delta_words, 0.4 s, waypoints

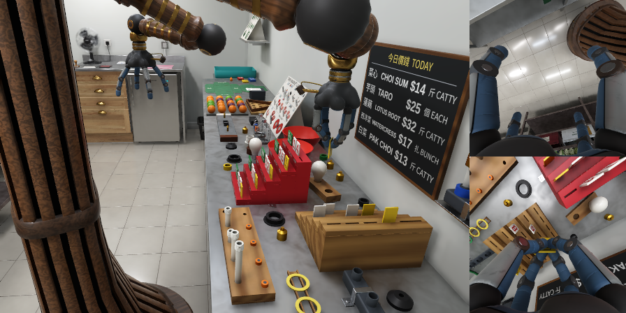R 297 340 921, 1 100 0, 96 -1 28, 5, tips 0 -12 178, 11 -1 179, -1 13 178, -13 1 178. L -413 325 1501, 0 100 0, 50 0 -87, 195, tips 0 110 179, 110 0 179, 0 -110 179, -110 0 179. Base. Camera 602, 1 39 92, 100 -2 0

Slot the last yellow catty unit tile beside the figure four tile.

R left 54 up 9 away 89 ccw 29 tipleft 1 close 5t500511494i481502489m502483490r516498491 L right 0 tipaway 0 B500500500
